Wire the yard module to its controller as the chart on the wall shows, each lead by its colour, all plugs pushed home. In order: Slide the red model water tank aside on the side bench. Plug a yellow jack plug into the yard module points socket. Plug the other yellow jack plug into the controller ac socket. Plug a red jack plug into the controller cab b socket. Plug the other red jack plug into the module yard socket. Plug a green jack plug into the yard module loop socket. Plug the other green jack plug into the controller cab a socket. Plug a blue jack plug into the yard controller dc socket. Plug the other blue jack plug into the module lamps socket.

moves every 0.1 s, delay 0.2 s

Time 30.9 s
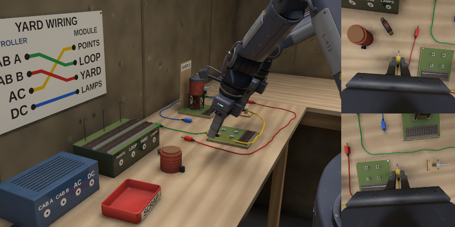C519 R563592544470594516547500588012e649500528 L534592489470594516545500589012e570489420

R471473464 L470474464
R467486459e472504508 L466486459
R464494456e465509511 L464494456
R465498456e461510509 L465498456
R464499454 L464499454
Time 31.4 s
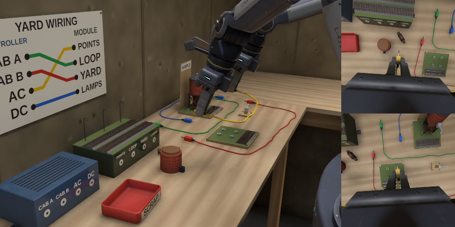C519 R551575530470594516547499588012e643495524 L522575475470594516545499589012e567483401

R465499456 L465499456
R464500455 L464500455
R465500456e452512494 L464500456
R465500456499499501500e453513491 L465500456499500501500
R465500456e453513485 L464499456
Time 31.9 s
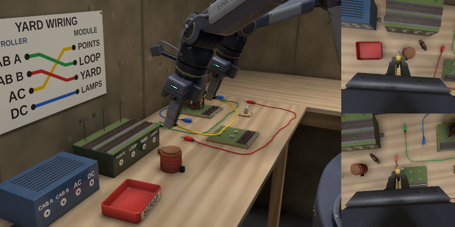C519 R532575507470594516547499588012e620500525 L503575451470594516545499589012e562482386

R465499456e453513480 L464499456
R465499456e454513476 L465499456500500500500
R465500456e455514471 L466500458
R465502456e457515467 L467502460
R465504457e460517465 L470504466
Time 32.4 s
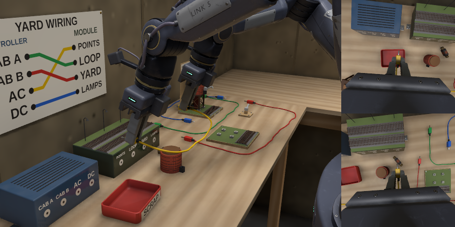C519 R512575484470594515546500589012e595507517 L484575428470594515546500589012e557484377

R466507457e462519462 L474507474
R469515461e466522463 L485516493
R471524467e469525466 L494525510
R475534480e475527476 L496533519
R481539493e480527486 L494538518
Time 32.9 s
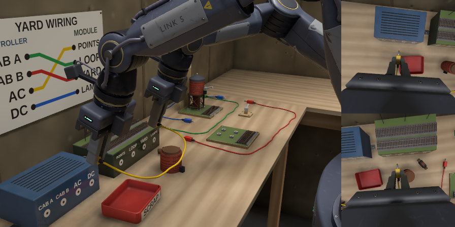C519 R494579460470594516546500589012e574516498 L469579413470594516546500589012e550488374

R487539502e487524495 L493538512
R493533503e491519499 L494533506
R497525503 L498525503
R500518502500500500500 L500517502
R501508501 L501508500
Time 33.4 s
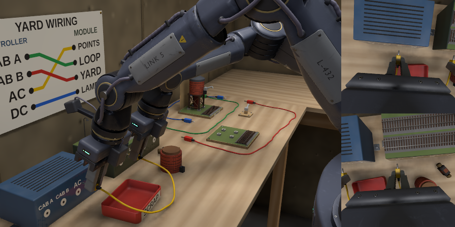C519 R484598456470594516546500589012e565529490 L465598420470594515546500589012e539496382

L501502500
hold
hold
hold
hold
hold
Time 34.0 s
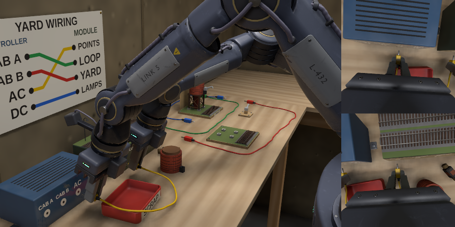C519 R483603456470594516546500589012e564531490 L464603420469594515546500589012e537498383

hold
hold
R502499502 L502498502
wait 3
R499500502 L499500502
R496500505 L496500504
R495500505 L495500505
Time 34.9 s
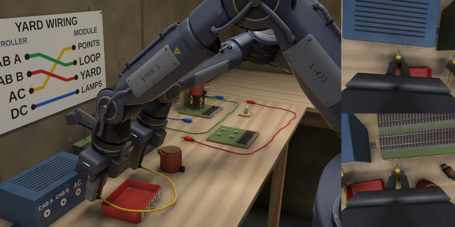C519 R483603456470594516546500589012e564531491 L465603421469594515546500589012e537498384

R495499504 L495499505
R495499503 L495498504
R496499503 L495498503
R497499504
hold
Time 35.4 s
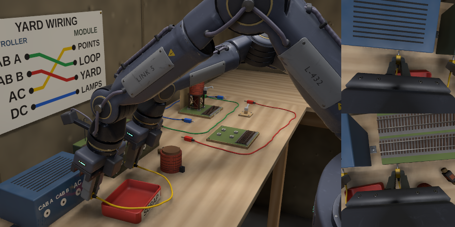C519 R480603458470594515546500589012e563533490 L462603422470594515545500589012e535500385

hold
R497499504 L497498503
R494499505 L495498505
R493499506 L494498505
R493499506 L493499505501501501500
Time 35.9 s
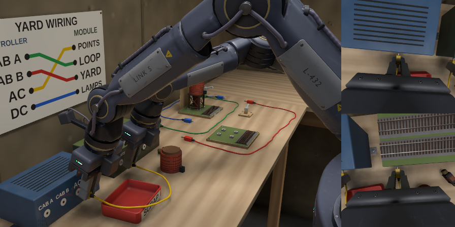C519 R479603459470594515546500589012e563533489 L460603423470594515545500589012e534501386

R491499507 L491499506
R489499508 L491499507
L493499506
hold
hold
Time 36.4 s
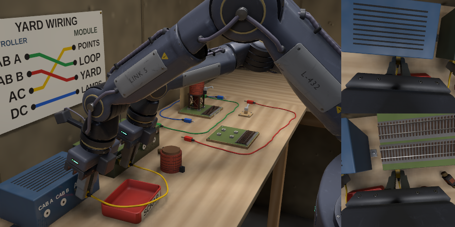C519 R478603459472595515546500589012e562535487 L459603424471595515546500589012e533503386

R498499504 L498498503
R502499501501500503513 L503499501501500502513
R503499501 L504498501
L503498501
L503498501
hold
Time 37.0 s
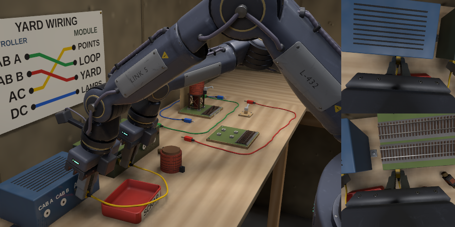C519 R478603459470594515546500589012e563534489 L459603424470594515546500589013e533501386

R502499500500500500500
R502498500 L502498500
R504492499 L503492499
R507484497 L506484497
R512473494e506487504 L512473494
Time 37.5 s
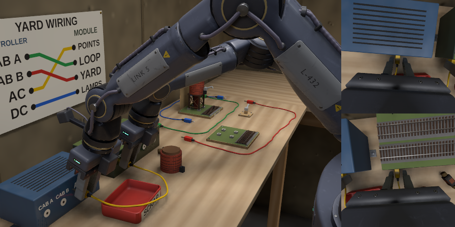C519 R478603460470594516546500589025e563533489 L460603424470594516546500589025e534501386

R518465491500500500503e509481505 L519465492500500500503
R524461489e512476504 L524461490
R526462488e513475503 L526462488
R522470490 L521470489
R515480493 L514480493
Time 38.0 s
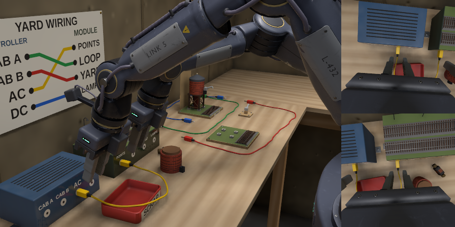C519 R485589456469594516546500589025e567524491 L467589420469594516546500589025e544492380

R506492497 L507492498
hold
hold
hold
R506500507 L504499504
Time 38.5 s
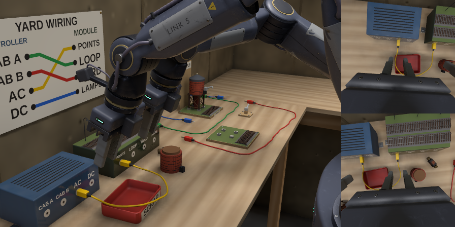C519 R491580452470594516546500589028e571518491 L473580417470594516546500589028e552487375

R512500515 L507499509
R520499528500501500500 L511499517
R526499538e523489535 L514499523500501500500
R530499544500501500500e529489539 L517500526
R532500546500501500500e533489538 L518500528500501500500
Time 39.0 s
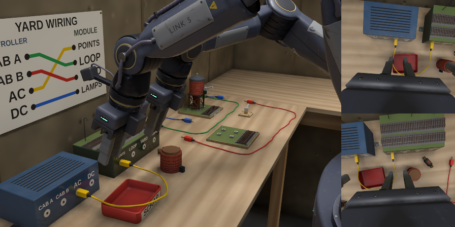C519 R496580459470594516546500589028e575515497 L475580421470594516546500589028e552487376

R534500547500502500500e536488535 L518500528
R533500546e537489531 L518500527500502500500
R533500548e540489528 L518500528
R533500548500501499500e541490524 L518500528
R533500546e541491521 L518500528500501500500
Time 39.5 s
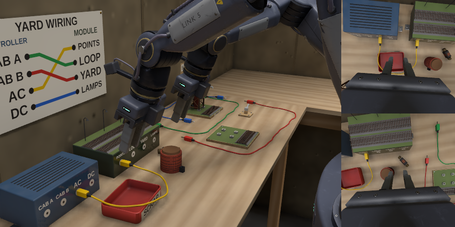C519 R512580483470594517548500588028e593508516 L484580435470594516548500588028e554485383

R533500546500502500500e542492518 L518500528
R533500547e542492514 L517499528500502500500
R532500547e542493510 L518500528
R532500547500501500500e540494507 L518500528
R533500547e539494505 L518500528501501500500
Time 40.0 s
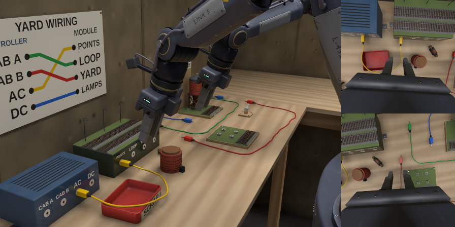C519 R529581508470594517550500586028e616503527 L493581450471594517550500587028e556485390

R533500546500502500500e537495502 L517500527
R532500546e534496500 L517500527500501500500
R532500545e531498499 L517500526500502500500
R532500546501501499500e528499499 L517500527
R532500546e526500499 L517500527
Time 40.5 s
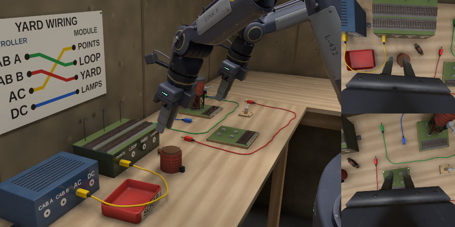C519 R546581533470594517552501585028e637500529 L502581465471594517552500586028e558486399

R532499546500502500500e524502500 L518500527500501500500
R533500546 L517500527
R532500546 L517500527500501500500
R531500545501501500500 L517500526501502500500
R531499545e516511506 L517500526
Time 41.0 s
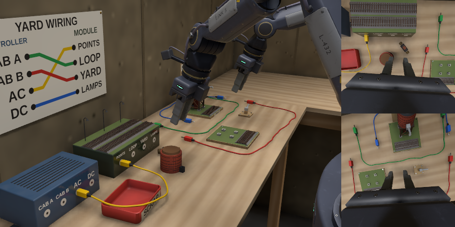C519 R563582559471594518554501584028e652500528 L511582480471594518553500585028e560488409

R533499546500502500500e516514509 L517500527
R533500546e514515510 L518500527500501500500
R532500545e511516510 L517500526
R531501545501501500500e509519512 L517501526500502500500
R528505543501502500500e506521515 L514505525
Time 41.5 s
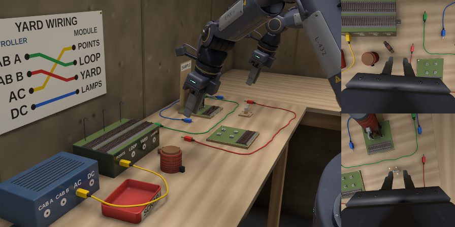C519 R580582584471594518556501583028e660506531 L520582495472594519555500583028e563492419

R523511540e502524517 L511512525
R512522530 L503522520
R502530521 L497530514
R496526511 L494527507501501500500
R495517504 L495518503
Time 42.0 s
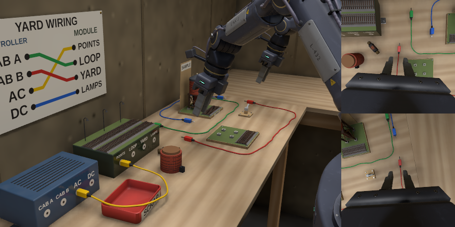C519 R593588606471594519557501582028e663517539 L526588509472594519557500582028e565499431

R498508500 L498509500
R500502499
L500499499
hold
hold
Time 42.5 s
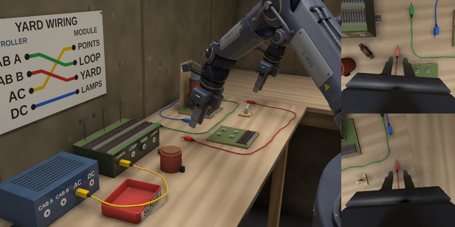C519 R591597609472594519557500582028e661523542 L524597512472594520557500582028e563504435

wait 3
R500499498
R499499497 L500499497
hold
R500498498
hold
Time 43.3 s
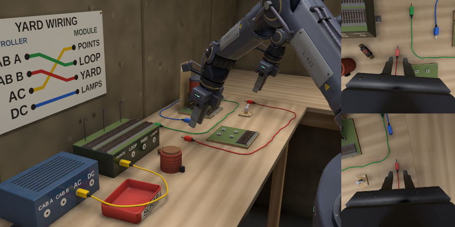C519 R591597609472594519557500582028e661522542 L524596512472594520557500582028e563504435

hold
R499504499 L499505500
R496510500 L497510501500499500500
R494516501 L495517502
R493519502 L494520502500499501500
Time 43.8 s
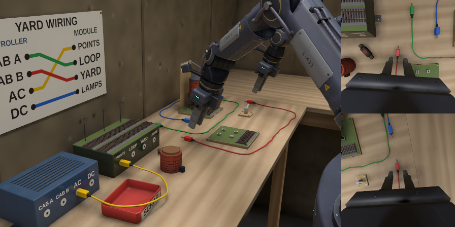C519 R591598609472594519557500582028e661523543 L523598512472594520557500582028e563504435

R494520502 L494520502
R495515502e495514507 L496515502
R497512501e497512506 L496512501
R498508501e497509504 L497509501
R499504500e497505503
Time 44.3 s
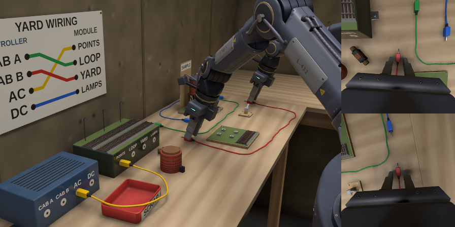C519 R587608611472594519557500582028e658529546 L520608513471594519556500583028e561510440

Re498502501 L500501499
hold
R500499498500501500472 L501500498500500500472
R500498499
hold
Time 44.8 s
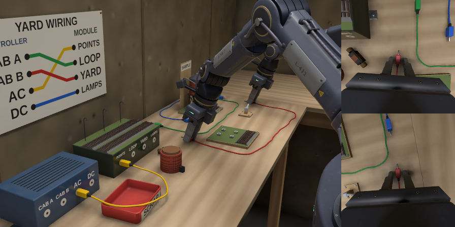C519 R587610611472594519557500582028e657531547 L520610514471594519556500583028e561512441

hold
hold
hold
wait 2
R503492497 L502492497
R505484495 L505484496
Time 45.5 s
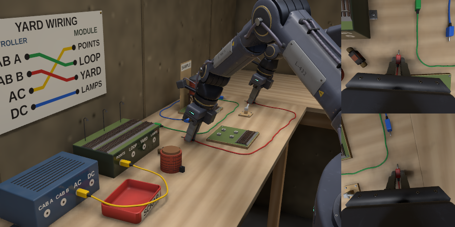C519 R587610611472594520558500582012e657530547 L520610514471594519556500583012e561512441

R509472493 L509472493
R512463491e510481489 L512462491
R514453490e512477486 L513453490
R514449489e510475484 L514450489
R514447489e508474482 L514448489
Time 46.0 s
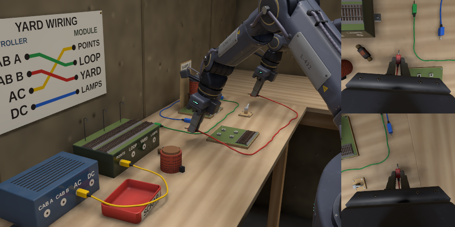C519 R590599609472594520558500582012e660523543 L523599512471594519556500583012e564505436

R514447489e507476481 L515448489
R514447489e506477481 L515447490
R515446489e504478481 L515446490
R514447489e502480482 L514447489
R513448487e501481482 L514448488
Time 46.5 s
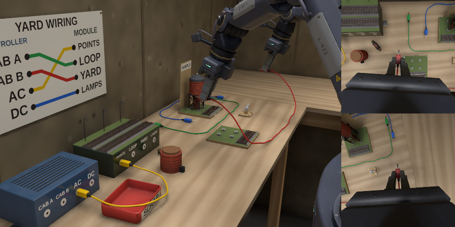C519 R597572604472594520558500582012e665509533 L530572507471594519556500583012e570492424

R510447483e499480481 L511447484500499500500
R505449478500499500500 L507449478
R496457469 L499458469
R487466462500499499500 L491467462500499500500
R477478457500498499500 L483478457
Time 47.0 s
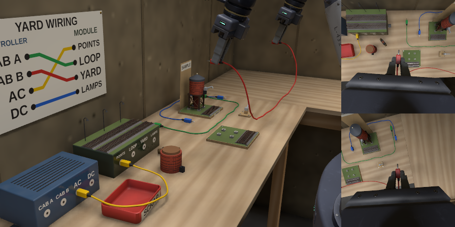C519 R603544596471594520557500582012e665498521 L536544499471594519556500583012e574484412

R472488455500498500500e492482475 L478488455500498500500
R469494454500498501500 L475495454
R468497455 L476497454500498500500
R468498455500498500500 L475498454
R468498455 L475498454
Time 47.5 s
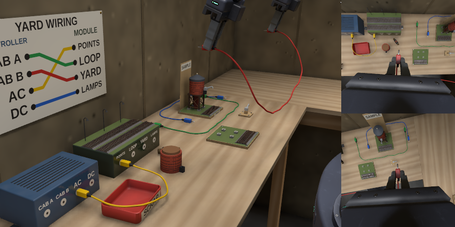C519 R591533574472594519555500584012e661486506 L527533477471594519554500584012e573479393

R467497454499498500500 L474498454499499500500
R467497455499498501500 L475498455500498500500
R468498455500498501500 L475499456500498500500
R469498455500498500500 L475499455500498500500
R467498454500498500500 L474498454
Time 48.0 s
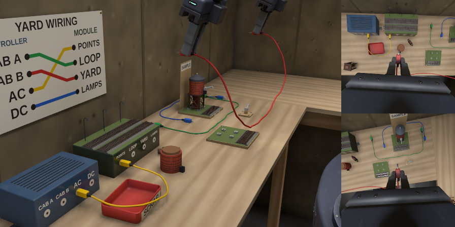C519 R572533551471594518552500585012e655481498 L513533453470594518552500586012e573478377

R467499456 L475498455499498500500
R467498455500498500500 L475498455
R467497454 L475498454500498500500
R467497454500498501500e463512522 L475498454
R467498453500498501500e458511517 L475498454500498500500
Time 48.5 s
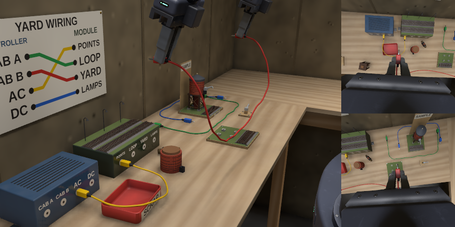C519 R555532527471594517550499587012e650487512 L500532430470594517549500587012e574479366

R469498456499498501500e457509510 L476498457
R471498459499498501500e458507503 L478498460
R479498470500498500500 L484498471500499500500
R487498480 L490499481
R495499491 L496499491
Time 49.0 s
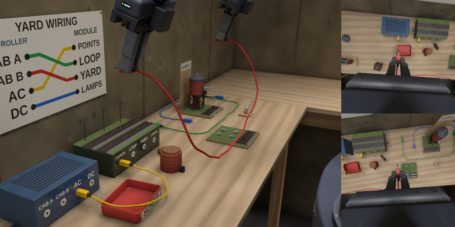C519 R538532505470594516548500588012e629492519 L486532407470594516547500588012e574480362

hold
hold
hold
hold
hold
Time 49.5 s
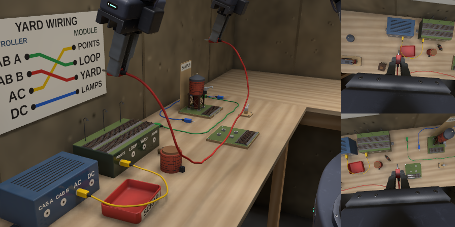C519 R534531499470594516547500589012e623493518 L483532402470594516547500589012e573480362

L502499501
R502500501
L502500501
hold
L501499500
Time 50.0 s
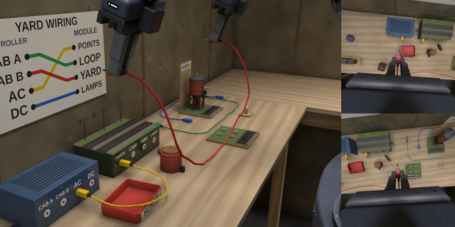C519 R534532500470594516546500589012e623493518 L483532402470594516547500589012e573480362

hold
hold
hold
hold
hold
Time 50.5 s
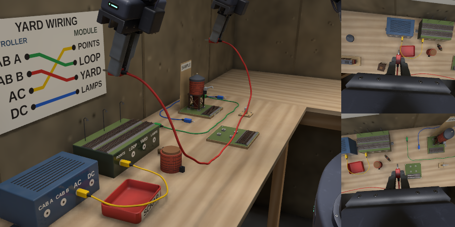C519 R534532500470594516546500589012e624493518 L484532402470594516547500589012e573480363

hold
hold
hold
hold
hold
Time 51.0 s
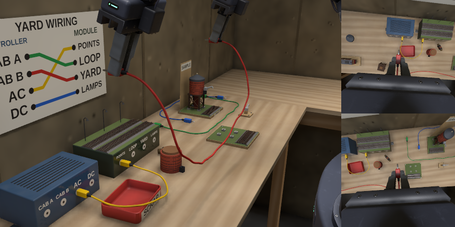C519 R534532500470594516546500589012e624493518 L484532402470594516547500589012e573480363

hold
hold
B497504500
B490515501
B482528501
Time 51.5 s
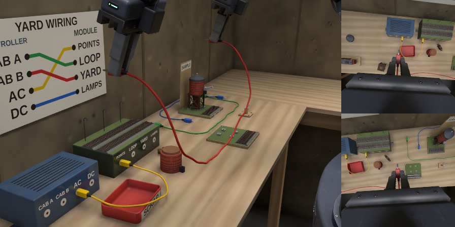C519 R534532500470594516546500589012e624493518 L484532402470594516547500589012e573480363

B478535501
B480532501
B486522501
hold
hold
